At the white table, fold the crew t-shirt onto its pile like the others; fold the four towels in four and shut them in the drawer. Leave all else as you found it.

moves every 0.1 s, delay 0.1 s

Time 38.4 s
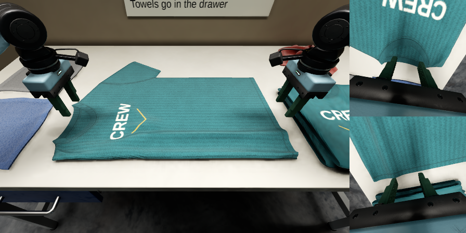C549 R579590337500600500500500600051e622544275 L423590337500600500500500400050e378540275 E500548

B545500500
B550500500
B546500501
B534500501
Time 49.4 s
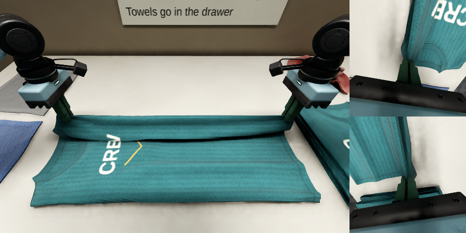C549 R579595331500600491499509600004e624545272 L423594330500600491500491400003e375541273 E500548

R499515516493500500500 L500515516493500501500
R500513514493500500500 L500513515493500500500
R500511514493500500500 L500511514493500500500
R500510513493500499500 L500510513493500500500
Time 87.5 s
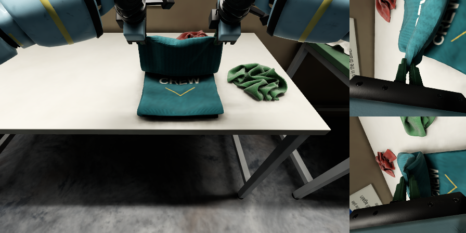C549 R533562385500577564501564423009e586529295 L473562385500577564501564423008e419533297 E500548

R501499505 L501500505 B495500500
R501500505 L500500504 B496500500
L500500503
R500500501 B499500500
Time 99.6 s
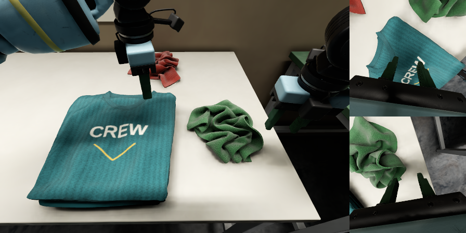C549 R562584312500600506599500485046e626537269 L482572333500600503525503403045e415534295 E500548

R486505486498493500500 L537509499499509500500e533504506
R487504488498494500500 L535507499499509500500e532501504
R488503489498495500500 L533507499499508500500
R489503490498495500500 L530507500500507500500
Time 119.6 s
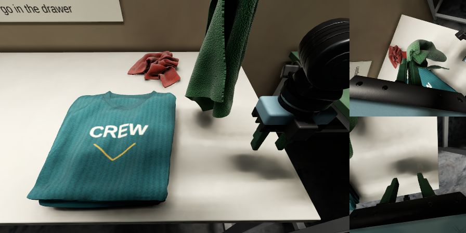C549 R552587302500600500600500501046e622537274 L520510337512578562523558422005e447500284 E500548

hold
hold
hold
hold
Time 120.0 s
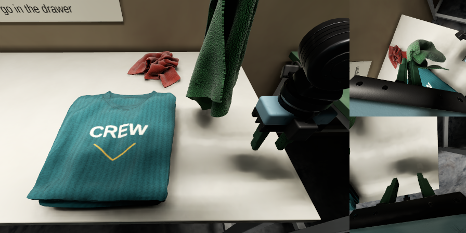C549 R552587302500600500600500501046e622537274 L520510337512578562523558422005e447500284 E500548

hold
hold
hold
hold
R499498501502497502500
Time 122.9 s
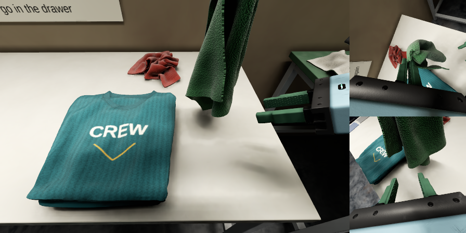C549 R544566311431558542557509581049e642547242 L520509337512578562523558422005e447500284 E500548

R498495502508497503500
R499496502507497503500
R499497501505498502500
R499498501503499501500
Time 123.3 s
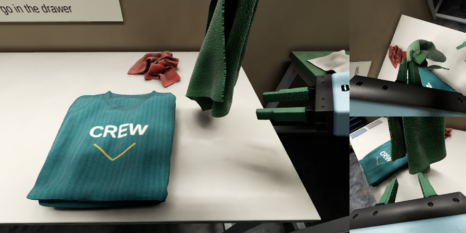C549 R543563312425549545552502585049e643548239 L520509337512578562523558422005e447500284 E500548

hold
hold
hold
R498499499500503500500
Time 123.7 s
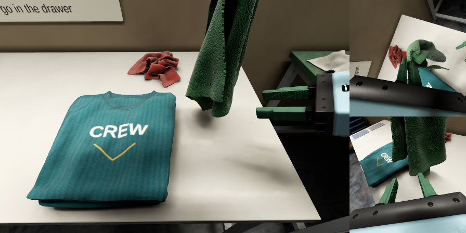C549 R542563312424547546552500586049e643548239 L520509337512578562523558422005e447500284 E500548

R494498499500506500500
R491496499500508500500
R489495498500510500500
R489495498501510501500
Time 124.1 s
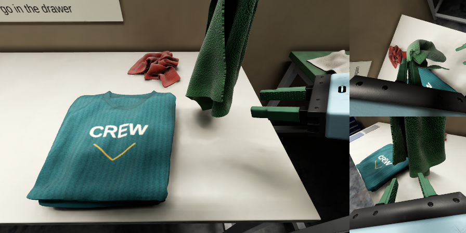C549 R540562312429547553559500580049e642547241 L520509337512578562523558422005e447500284 E500548

R491495499501508501500e496497511
R495497500501505501500e498496506
hold
hold
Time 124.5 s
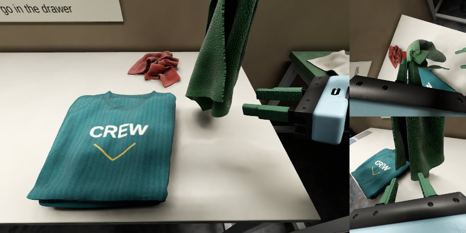C549 R537560312434545560567499574049e641546245 L520509337512578562523558422005e447500284 E500548

hold
R498499501499500499500
R495498501498500498500
R492498501497500498500
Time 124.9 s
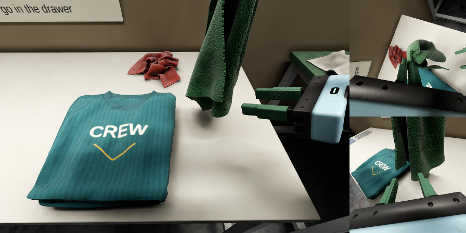C549 R536560312435546560567499574049e641546245 L520509337512578562523558422005e447500284 E500548

R491498501497501498500
R490497501497501497500
R490497501498500497500
R490498501498500498500
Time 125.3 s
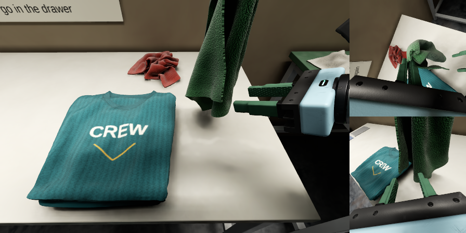C549 R532559312437551558568500573049e638545252 L520509337512578562523558422005e447500284 E500548

R491499502
R491500503
R491501504
R491503505
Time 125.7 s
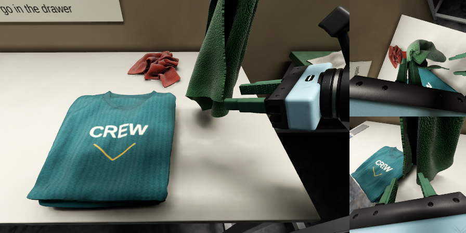C549 R528559313438553558568500573049e634544258 L520509337512578562523558422005e447500284 E500548

R491504506
R491505507
R491506508
R492506508
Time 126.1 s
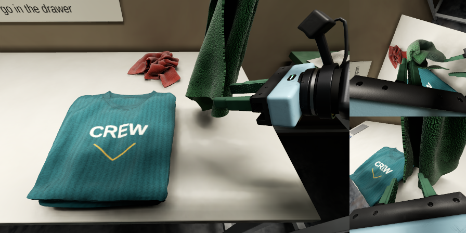C549 R524560316438553558568500573049e631545263 L520509337512578562523558422005e447500284 E500548

R493505507
R495503505
R496502504
R498502502
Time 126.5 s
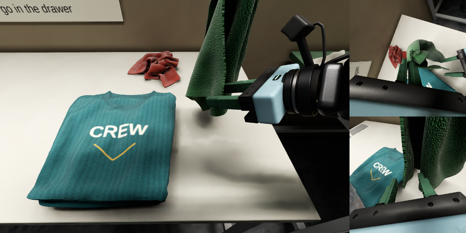C549 R521562319438553558568500573049e629546267 L520509337512578562523558422005e447500284 E500548

hold
hold
hold
hold
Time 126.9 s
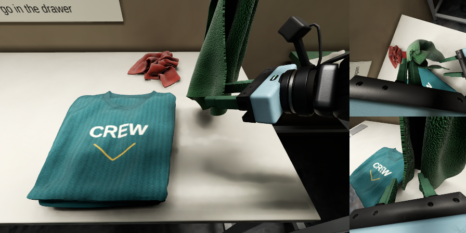C549 R521563319438553558568500573049e628546268 L520509337512578562523558422005e447500284 E500548

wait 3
R500500500500500499460
R500500500500500499460
R500500500500500500460
R500500500500500500467
hold
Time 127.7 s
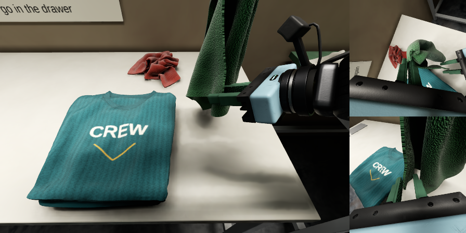C549 R521563319438553558568500573019e628546268 L520509337512578562523558422005e447500284 E500548

hold
hold
hold
hold
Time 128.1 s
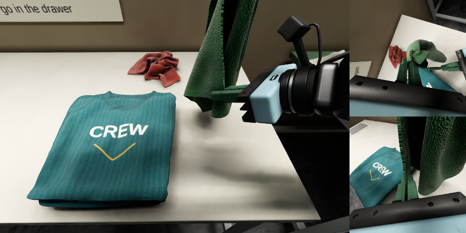C549 R521563319438553558568500573003e628546268 L520509337512578562523558422005e447500284 E500548

hold
R502497501500500498500 L497500501
R504494502501499496500 L493500501500500501500
R506492504502499494500 L489500501499501502500
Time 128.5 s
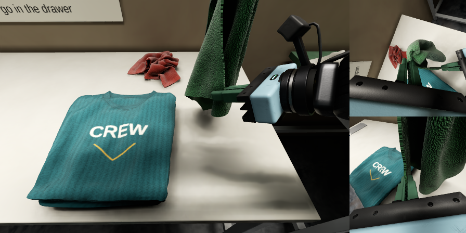C549 R521562319438554558568499573003e628546268 L519509337512578562523558422005e446500284 E500548

R508492505502499494500 L488500501
R510491504502498493500 L487500501499501502500
R511489504503498491500 L485499501499501502500
R511488505503498490500 L485499501499501502500
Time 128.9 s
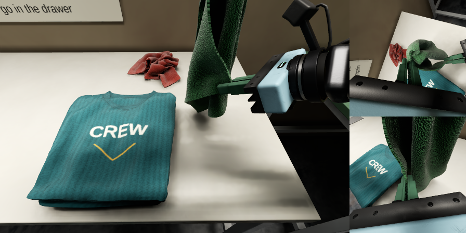C549 R525559321442558558566491575003e628542267 L514509338511579560520558421005e443501285 E500548

R510488506502497490500e499485499 L483500501499501502500
R510487506502497490500 L483501501499501503500
R511486506503497489500 L483500502499501503500
R511486507503497489500 L483500502499502503500
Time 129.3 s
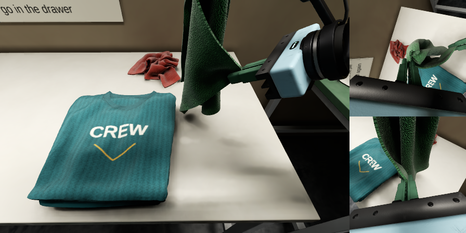C549 R529554323449564558561479577003e628537267 L507510338509580559517557420005e437501285 E500548

R510486507502497489500 L483499502499502502500
R507486506502497489500 L483500501499501502500
R506485507502496489500 L484500501499501503500
R505485507502496489500 L486500501499501503500
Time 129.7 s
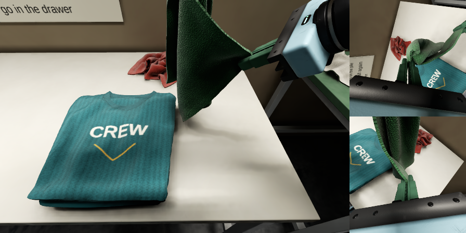C549 R533548326457569558553467578003e626532269 L500510339507582557514556418005e432502286 E500548

R503486506502497490500 L487500502499501502500
R502485507502497490500 L487500502499501502500
R501485508501497490500 L488500501499501502500
R500483508501496489500 L488501501500501502500
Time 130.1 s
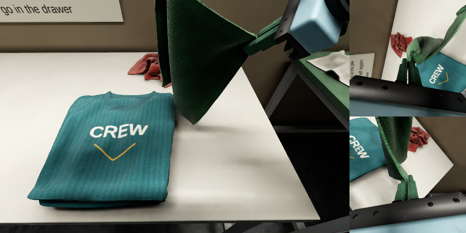C549 R535541329465574558543458580003e621527272 L494510339505583556510555417005e428502286 E500548

R500482508501496488500 L488502502500501502500e491499498
R500481509501496488500e482480507 L488502502499501503500
R500480510500496488500 L488501501
R500479510500496488500 L489502501499501502500
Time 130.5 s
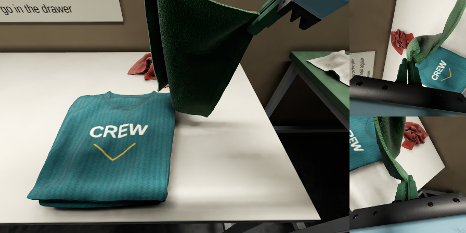C549 R535533333475579557530451582003e615519275 L489510340503584555507554416005e425502285 E500548

R499479510500496488500 L489503502499501502500
R499480510500496489500 L489503502500501502500
R500481510500496489500 L490503502500501502500
R501482509500496490500 L491503501499501502500
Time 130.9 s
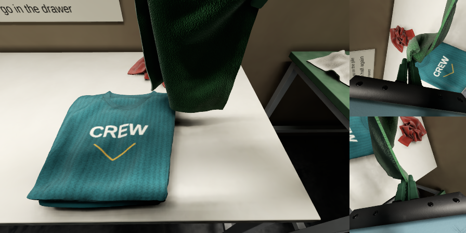C549 R535524337486582555516447583003e606512278 L484511341502584554505554416005e421503285 E500548

R500483508500496491500 L492503501499501502500
R500485508499497492500 L493502501500501502500
R499487507499497492500 L493502501500501502500
R500490505500498494500 L494502501
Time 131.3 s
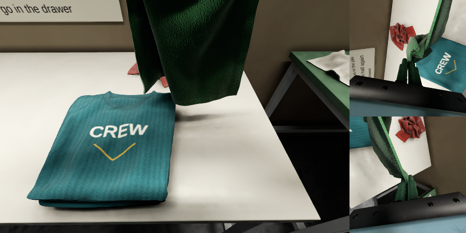C549 R535517341494584553504447585003e598506280 L480513341500585553502553415005e419504285 E500548

R500492504500498496500 L496502501
R500496502500499498500
hold
R501500500
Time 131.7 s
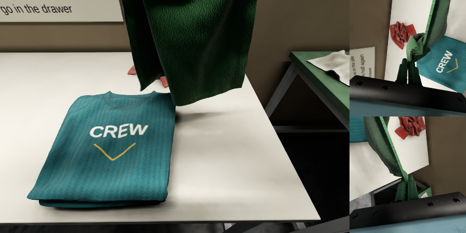C549 R535513342499585553499447585003e594504280 L478513342499585553502553415005e418505285 E500548

hold
hold
hold
hold
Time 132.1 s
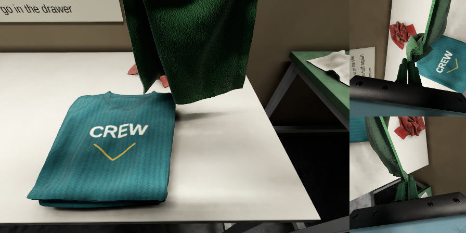C549 R535513342499585553499447585003e594504280 L478513342499585553502553415005e418505285 E500548

B499501500
B499504500
B499506500
B499508500
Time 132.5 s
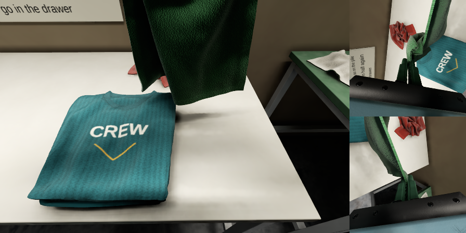C549 R535513342499585553499447585003e594504280 L478513342499585553502553415005e417505285 E500548

B498510500
B498512500
B497515501
B497517501
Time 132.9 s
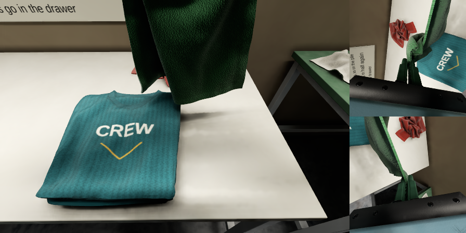C549 R535513342499585553499447585003e594504280 L478513342499585553502553415005e417505285 E500548

B497519500
B497521500
B496522501
B495524501
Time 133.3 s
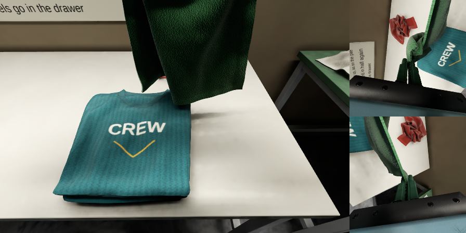C549 R535513342499585553499447585003e594504280 L478513342499585553502553415005e417505285 E500548

B495526500
B495528500
B495529501
B495531501
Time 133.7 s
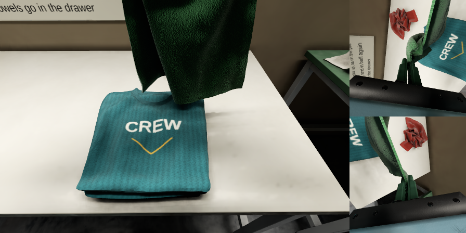C549 R535513342499585553499447585003e594504280 L478513342499585553502553415005e418505285 E500548

B494533501
B494534501
B494535501
B494535500
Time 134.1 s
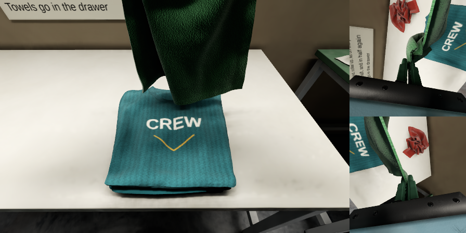C549 R535513342499585553499447585003e594504280 L478513342499585553502553415005e418505285 E500548

L500500500 B493537500
B493538501
B493539501
B493539501
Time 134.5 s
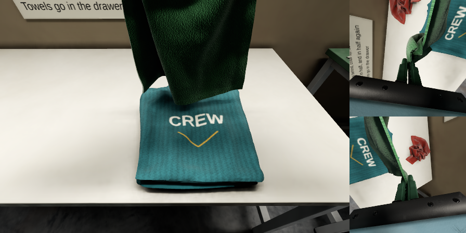C549 R535513342499585553499447585003e594504280 L478513341499585553502553415005e417505285 E500548

B493540501
B493540501
B493540501
B493540501
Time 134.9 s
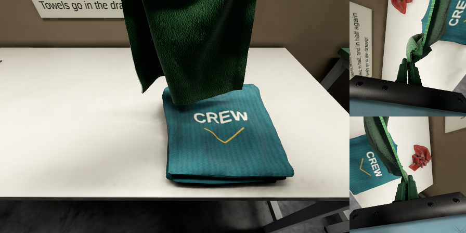C549 R535513342499585553499447585003e594504280 L478513341499585553502553415005e417505285 E500548

B493541501
B493541501
B493540501
B493540501
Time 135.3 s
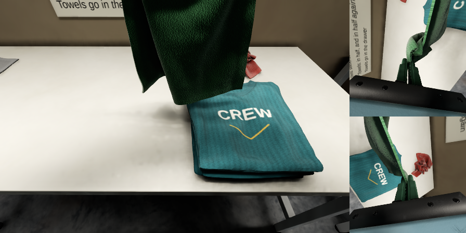C549 R535513342499585553499447585003e594504280 L478513341499585553502553415005e418505285 E500548

B493539500
B493538500
B493537501
B493537501
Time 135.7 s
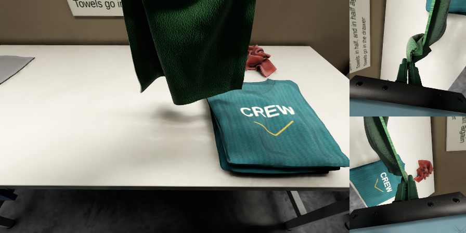C549 R535513342499585553499447585003e594504280 L478513341499585553502553415005e418505285 E500548

B493536501
B494535501
B494534501
B494532500
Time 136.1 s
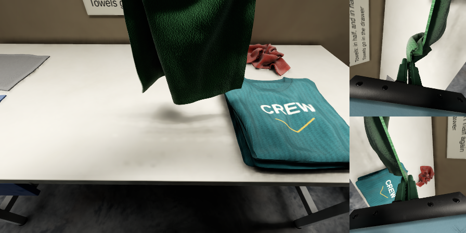C549 R535513342499585553499447585003e594504280 L478513341499585553502553415005e418505285 E500548

B495530500
B495529501
B495528501
B495526501
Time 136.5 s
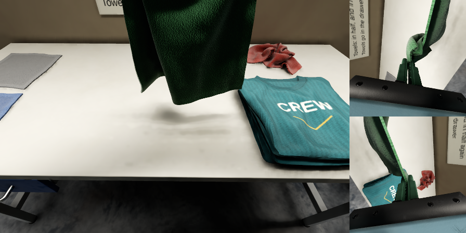C549 R535513342499585553499447585003e594504280 L478513341499585553502553415005e417505285 E500548

B496524500
B496522500
B496520500
B497518501
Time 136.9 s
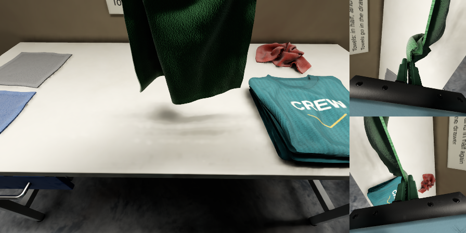C549 R535513342499585553499447585003e594504280 L478513341500585553502553415005e418505285 E500548

B497517501
B498515500
R500500500 B498512500
B498509500
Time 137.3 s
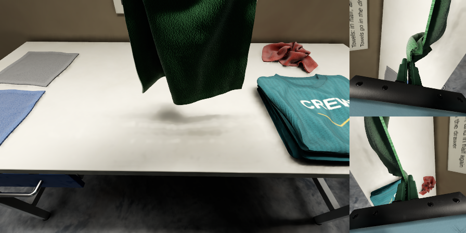C549 R535513342499585553499447585003e594504280 L478513341499585553502553415005e418505285 E500548

B498507500
B499506500
hold
hold
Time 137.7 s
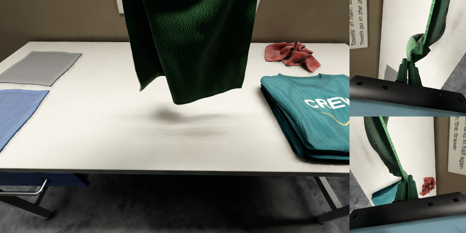C549 R535513342499585553499447585003e594504280 L478513341499585553502553415005e417505285 E500548

hold
hold
hold
hold
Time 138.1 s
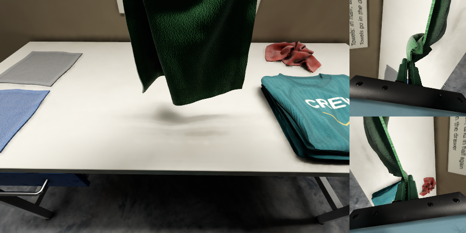C549 R535513342499585553499447585003e594504280 L478513341499585553502553415005e417505285 E500548

hold
hold
hold
E500498
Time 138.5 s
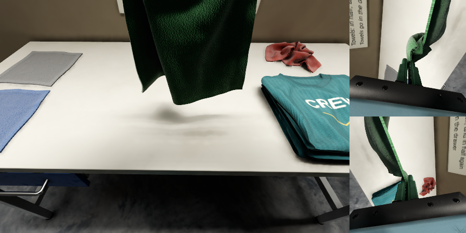C549 R535513342499585553499447585003e594504280 L478513341499585553502553415005e417505285 E500548

E500482
E500455
E500429
E500419
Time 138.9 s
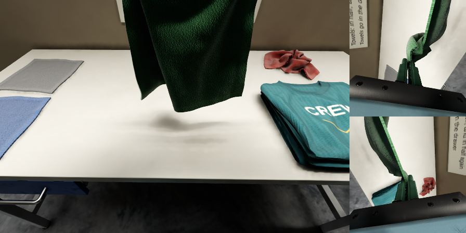C545 R535514342499585553499447585003e594505280 L478514341499585553502553415005e418506285 E500544

E500433
hold
hold
hold
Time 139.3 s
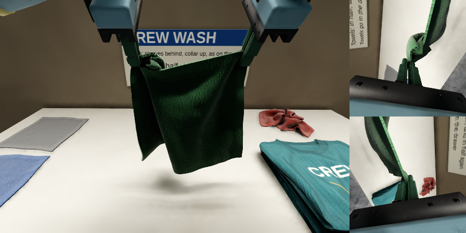C528 R535520341499585553499447585003e594511279 L478520340499585553502553415005e418511284 E500527

hold
hold
hold
hold
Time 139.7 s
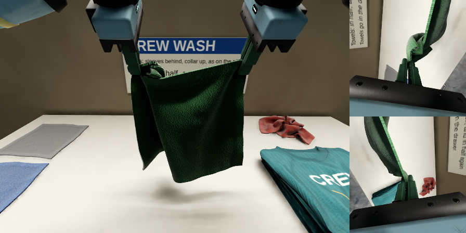C527 R535521341499585553499447585003e594511279 L478520340499585553502553415005e418512284 E500526

hold
hold
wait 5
E500504
E500523
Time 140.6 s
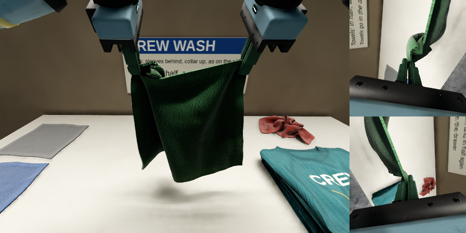C527 R535520341499585553499447585003e594511279 L478520340499585553502553415005e418512284 E500526

E500551
E500572
E500573
E500552
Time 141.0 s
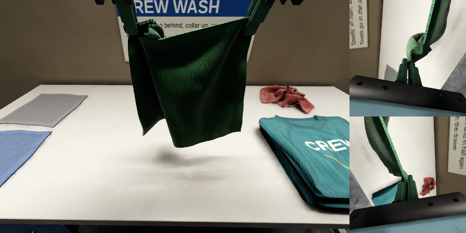C539 R535516342499585553499447585003e594507279 L478516341499585553502553415005e418508284 E500538

hold
hold
hold
hold
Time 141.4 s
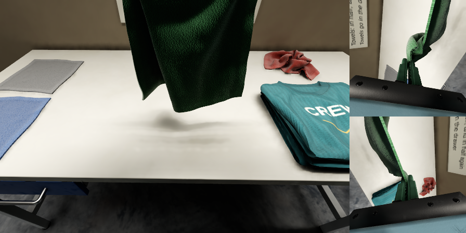C547 R535514342499585553499447585003e594504280 L478514341499585553502553415005e418505285 E500546

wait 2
R501502508501500500500 L501502509501500500500
R502504518502500500500 L503504518502500500500
R504507526504500500500 L504507527503500500500
R504508531505500500500 L504507533505501500500
